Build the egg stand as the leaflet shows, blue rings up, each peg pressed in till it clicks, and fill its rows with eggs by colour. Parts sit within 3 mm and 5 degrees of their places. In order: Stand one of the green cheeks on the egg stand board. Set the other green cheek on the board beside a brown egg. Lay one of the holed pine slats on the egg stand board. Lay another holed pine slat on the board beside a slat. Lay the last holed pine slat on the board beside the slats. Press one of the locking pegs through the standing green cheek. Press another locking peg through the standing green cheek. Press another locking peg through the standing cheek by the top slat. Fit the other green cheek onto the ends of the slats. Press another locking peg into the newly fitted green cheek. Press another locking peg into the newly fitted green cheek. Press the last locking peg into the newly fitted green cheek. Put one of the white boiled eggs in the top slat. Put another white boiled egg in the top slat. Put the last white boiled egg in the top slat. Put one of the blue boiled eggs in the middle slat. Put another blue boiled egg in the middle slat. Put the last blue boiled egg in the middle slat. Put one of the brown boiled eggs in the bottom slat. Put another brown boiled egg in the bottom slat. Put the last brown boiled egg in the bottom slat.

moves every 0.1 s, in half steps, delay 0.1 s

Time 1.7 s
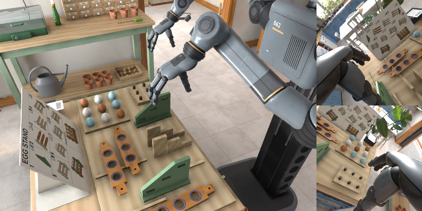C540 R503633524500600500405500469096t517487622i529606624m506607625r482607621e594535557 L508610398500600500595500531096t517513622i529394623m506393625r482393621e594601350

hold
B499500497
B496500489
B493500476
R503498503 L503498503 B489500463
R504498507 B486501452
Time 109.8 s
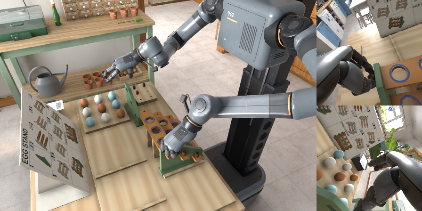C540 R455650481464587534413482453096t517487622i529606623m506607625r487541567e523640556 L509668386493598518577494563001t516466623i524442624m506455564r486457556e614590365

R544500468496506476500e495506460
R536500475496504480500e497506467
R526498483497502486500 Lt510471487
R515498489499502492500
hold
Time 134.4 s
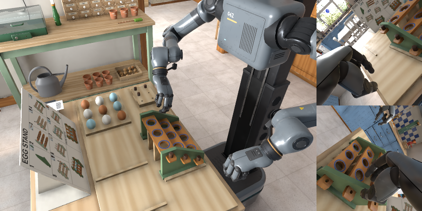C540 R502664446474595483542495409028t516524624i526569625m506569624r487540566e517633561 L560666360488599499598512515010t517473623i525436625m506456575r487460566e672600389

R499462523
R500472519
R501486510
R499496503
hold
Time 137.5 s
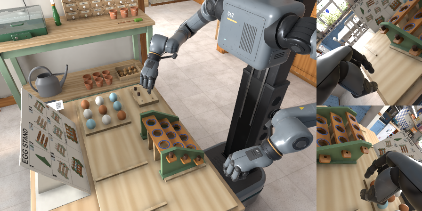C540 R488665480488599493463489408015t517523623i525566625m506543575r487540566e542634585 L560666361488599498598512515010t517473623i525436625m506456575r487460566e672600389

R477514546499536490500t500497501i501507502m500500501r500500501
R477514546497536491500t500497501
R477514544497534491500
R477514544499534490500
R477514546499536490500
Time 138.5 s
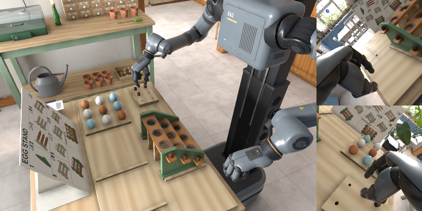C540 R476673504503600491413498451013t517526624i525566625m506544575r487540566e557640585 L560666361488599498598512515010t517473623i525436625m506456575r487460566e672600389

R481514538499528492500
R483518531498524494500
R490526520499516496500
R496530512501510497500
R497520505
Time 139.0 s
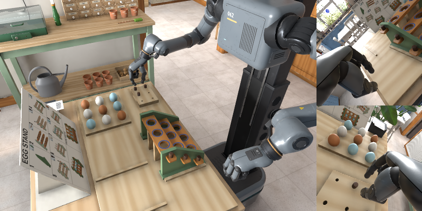C540 R471679514508599487403505476013t517526624i525566625m506544575r487540566e560642583 L560666361488599498598512515010t517473623i525436625m506456575r487460566e672600389

hold
hold
hold
R499514490498500501500
R499530477
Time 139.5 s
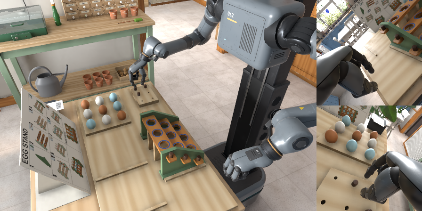C540 R470681515508599488403505478013t517526624i525566625m506544575r487540566e560643582 L560666361488599498598512515010t517473623i525436625m506456575r487460566e672600389

R498538475
R498536482
R501532489
R501524496
R500512500
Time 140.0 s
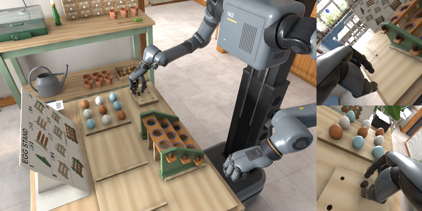C540 R470691510508599487403505478013t517526624i525566625m506544575r487540566e560646578 L559666360488599498598512515010t517473623i525436625m506456575r487460566e672600389

hold
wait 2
Rt500506500i500495500
hold
Rt500506500i500494500
Rt500505500i500494500
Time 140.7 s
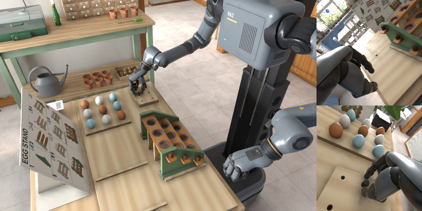C540 R470691510508599487402505478007t517530624i525563625m506544575r487540566e560646578 L560666361488599498598512515010t517473623i525436625m506456575r487460566e672600389

Rt500505500i500494500
Rt500503499i500496499m500500499
R500502500t501509497i499491496m500500497r500500498
Rt502515494i499485493r500500497
R502486499t502516495m500500497
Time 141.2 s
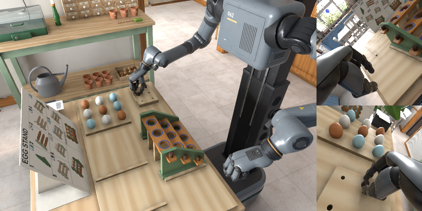C540 R470692510508599487402505478003t517532624i525559625m506544574r487541566e560646578 L560666361488599498598512515010t517473623i525436625m506456575r487460566e672600389

R501458497t503516495i499485494m500500497r500500497
R513442483i499485494m500500497r500500497
R535446454497500499500m500500497
R555462431497502499500m500500497r500500497
R566476419497504499500
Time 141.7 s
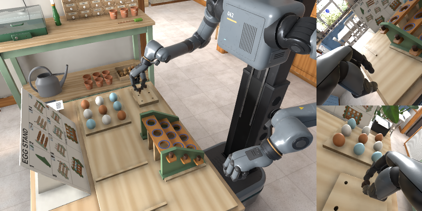C540 R474682505508599486402505479001t515533623i525558625m506544569r487541561e560646577 L559666361488599498598512515010t517473623i525436625m506456575r487460566e672600389

R570484413497504499500m500500497r500501497
R570486413497504499500e504524456
R569486416499504498500e500522456
R569486416497504499500t505516495m500501498r500501499
R570488413497504499500
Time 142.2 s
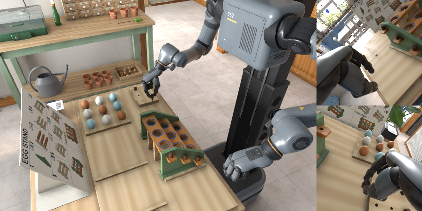C540 R491676483508598484402505483001t515533623i525558625m506544565r487542558e562653566 L560666361488599498598512515010t517473623i525436625m506456575r487460566e672601389

R568488414497504499500
R562492422
R554502434497502499500e502510455
R538514449
R521528470499500498500
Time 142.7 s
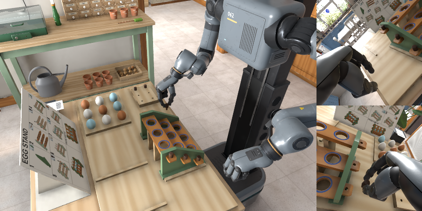C540 R508674461508598482401505486002t516533623i525558625m506545564r486542557e563657551 L560667360488599498598512515010t517473623i525436625m506456575r487460566e672600389

R510528486
R503514495
hold
hold
hold
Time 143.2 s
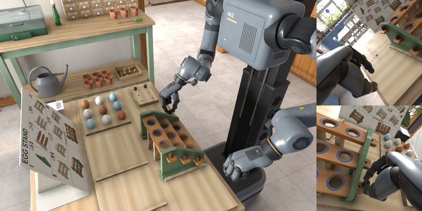C540 R511679457508598482401506486002t516533623i525558625m506545564r487542557e564658549 L560666361488599498598512515010t517473623i525436625m506456575r487460566e672600389

R499506496
R499512492
R501512491
R501510496t506516495r500501499
R501506497
R500502500
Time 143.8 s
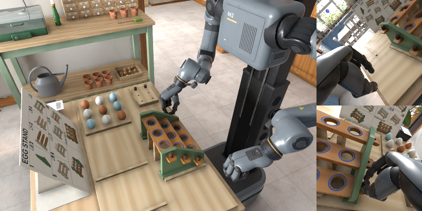C540 R511681455509598482401506486002t516533623i525558625m506545564r486543557e564658549 L560666360488599498598512515010t517473623i525436625m506456575r487460566e672600389

hold
hold
R500502500
R500506500
R500508500
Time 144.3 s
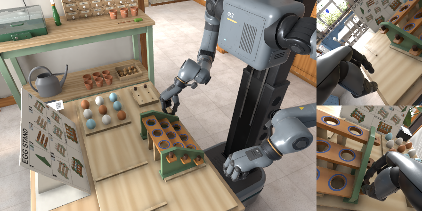C540 R511681455509598481401506486002t517533623i525559625m506545564r486543556e564658549 L560666360488599498598512515010t517473623i525436625m506456575r487460566e672600389

R500508500
hold
hold
hold
R500502500502500499500t504524491i498477490r500499501
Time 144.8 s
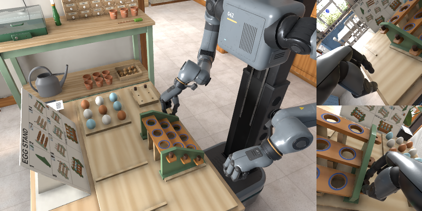C540 R511683455509598482401506486002t518533623i525559625m506545564r486543556e564658549 L560666361488599498598512515010t517473623i525436625m506456575r487460566e672600389

R499506498504502499500t505529488i498473486
R499510498i498472486
R500514500
R501518502r500501499
R500518500
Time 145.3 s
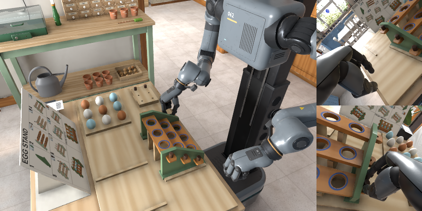C540 R511684455509598483401507487001t516534623i524558625m506545564r486542557e564658548 L560666361488599498598512515010t517473623i525436625m506456575r487460566e672600389

R501520502
R501522502
R499526503
R498524501
hold
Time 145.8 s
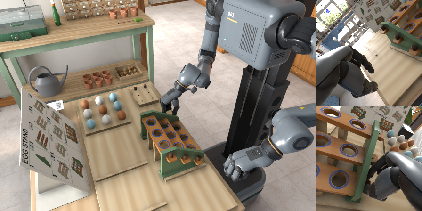C540 R512686455509598482401506487001t516534623i524558625m506545564r486543556e565658548 L560666361488599498598512515010t517473623i525436625m506456575r487460566e672600389

Rt505528488
R499516503
R499512503
R499508503
R499506503
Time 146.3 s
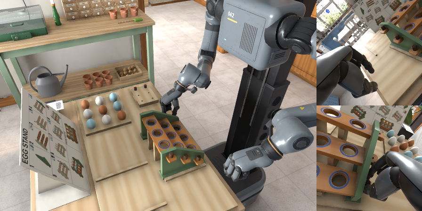C540 R511686455509598482401506487000t514534623i524558624m506545564r486543556e565658548 L560666361488599498598512515010t517473623i525436625m506456575r487460566e672601389

R499506503
hold
hold
R499502503t504515495i499486494
R499500503t501500500i500499500
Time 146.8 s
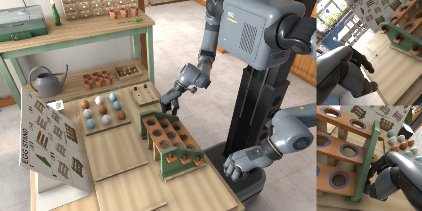C540 R511686455509598483401507487000t514534623i524557624m506545564r486543556e565658548 L560666360488599498598512515010t517473623i525436625m506456575r487460566e672600389

R499498503t500499500i500501500
R499496504t500499500i500501500
Rt500499500i500502500
R497494505t500498500i500502500
R497484516t502494500i501507500m500499504r500498504e494498513
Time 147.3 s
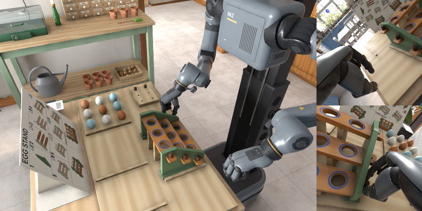C540 R511686455509598483401507487004t514532623i525560625m506545564r486543556e565658548 L560666360488599498598512515010t517473623i525436625m506456575r487460566e672600389

R492472528m500499507r500499505
R479462545i500504500m500499507r500499505
R465460558501498502500t501499500m500500506r500499505
R452474571t501500500m500500504r500499505
R444490580502496499500m500500503r500499504
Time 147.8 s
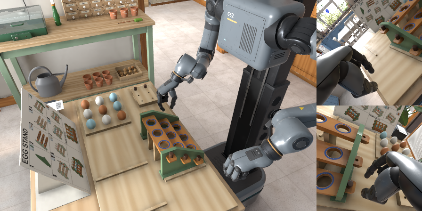C540 R508679463509598483401507487012t516526623i525567625m506543571r487542561e564657554 L560666360488599499598512515010t517473623i525436625m506456575r487460566e672601389

R447498587502496499500
R453498592e506472570
R460498596501498502500r500500501e513468570
R463498597503496501500
R463500597503496501500
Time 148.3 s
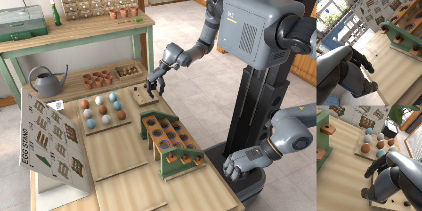C540 R495677485509598484402506484012t516526623i525567625m506543574r487540566e565651571 L559666360488599499598512515010t517473623i525436625m506456575r487460566e672600389

R463500597
R465500596501498502500
R465498596501496502500
R465498596503496501500
R467500591
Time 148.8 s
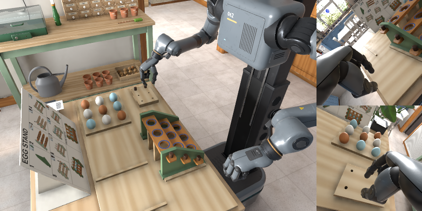C540 R484677514509599485402506480012t516526623i525567625m506543575r487541567e571641585 L560666361488599499598512515010t517473623i525436625m506456575r487460566e672600389

R474502578
R481506563501498502500
R490518539
R497528516
R499522503
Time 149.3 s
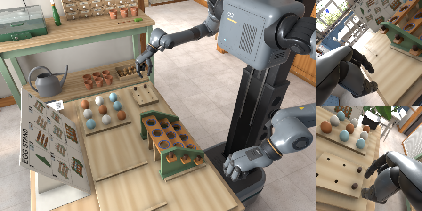C540 R478678533508599486403505478012t516526623i525567625m506543575r487541567e575635592 L560666361488599498598512515010t517473623i525436625m506456575r487460566e672600389

hold
hold
hold
R501514489
R499530479
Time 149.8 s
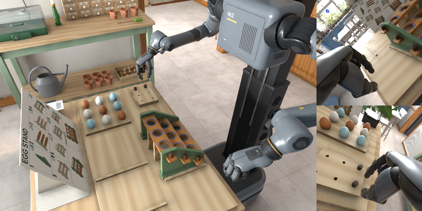C540 R478681533508599487403505478012t516526623i525567625m506543575r487541567e575635592 L560666361488599498598512515010t517473623i525436625m506456575r487460566e672600389

R499538477
R501538483501500497500
R501532489
R501524496500500500500e499504496
R499514498
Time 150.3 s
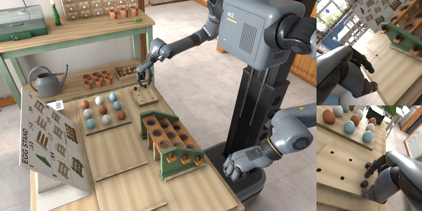C540 R478691528509599487403506478012t516526623i525567625m506543575r487541567e574639588 L559666360488599498598512515010t517473623i525436625m506456575r487460566e672600389

hold
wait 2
Rt500504500i499495500
hold
Rt500504500i499494500
Rt500503500i499494500
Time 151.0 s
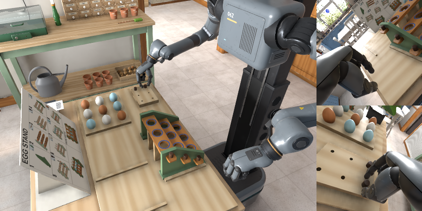C540 R478692528509599487403506478008t516529623i525563625m506543575r487541567e574639588 L560666361488599498598512515010t517473623i525436625m506456575r487460566e672601389

Rt500503500i499494500
Rt500501500i500498499
Rt501505499i500494498r500500499
Rt502511497i499489495m500500497r500500497
Rt502515495i499485494
